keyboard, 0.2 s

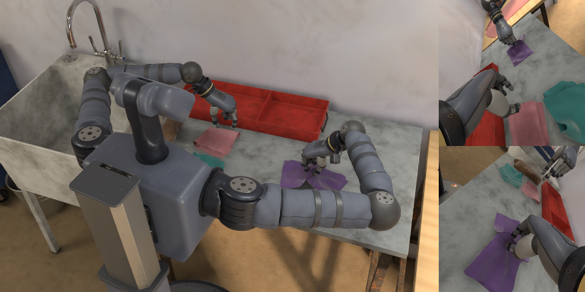R 239 1094 1025, 2 100 -1, -89 2 46, 0, tips 16 40 122, 16 56 124, 6 45 62, -10 43 56, -22 42 51. L -41 1010 1181, 0 100 0, -97 0 24, 20, tips 15 -23 124, 15 -72 125, 6 -44 74, -10 -40 66, -21 -39 59. Base. Camera 1141, -4 68 73, 100 6 0

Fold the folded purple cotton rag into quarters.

R> r4
